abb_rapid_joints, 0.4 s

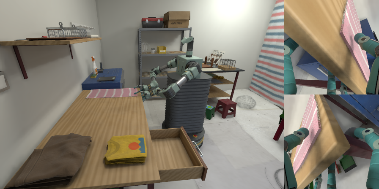R joints 61 30 -103 109 8 -91 -50, 594 -89 743, 95 10 -31, -30 -3 -95, 99, tips 0 -58 147, 50 29 147, -50 29 147. L joints 61 30 -103 108 8 -92 -50, 598 92 744, 95 -9 -31, 30 -3 95, 99, tips 0 58 147, 50 -29 147, -50 -29 147. Torso joints 251. Base. Camera 666 1478 1379, -8 -92 -39, -100 9 -1
T_ROB_R: MoveAbsJ [61.2,30.0,-103.2,108.7,7.9,-91.2,-50.1], vmax, fine, tool0;
T_ROB_R: g_MoveTo 99.5;
T_ROB_R: Set_thumb [0.0,-58.0,146.6];
T_ROB_R: Set_index [49.9,28.7,147.0];
T_ROB_R: Set_middle [-49.9,28.9,146.5];
T_ROB_L: MoveAbsJ [61.2,29.8,-102.8,108.2,8.5,-91.7,-49.9], vmax, fine, tool0;
T_ROB_L: g_MoveTo 99.3;
T_ROB_L: Set_thumb [0.0,57.9,146.9];
T_ROB_L: Set_index [49.8,-28.8,146.9];
T_ROB_L: Set_middle [-49.7,-28.8,147.2];
Set_torso [251.4];
Set_base [0.0,0.0,0.0];

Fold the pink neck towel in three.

T_ROB_R: MoveAbsJ [61.5,29.8,-103.2,108.1,8.0,-90.5,-50.3], vmax, fine, tool0;
T_ROB_R: g_MoveTo 99.9;
T_ROB_R: Set_thumb [0.0,-58.3,146.6];
T_ROB_R: Set_index [49.8,28.8,146.5];
T_ROB_R: Set_middle [-49.7,28.7,146.5];
T_ROB_L: MoveAbsJ [61.5,29.7,-102.9,107.5,8.4,-90.7,-50.0], vmax, fine, tool0;
T_ROB_L: g_MoveTo 99.6;
T_ROB_L: Set_thumb [0.0,57.9,146.8];
T_ROB_L: Set_index [50.1,-29.1,146.8];
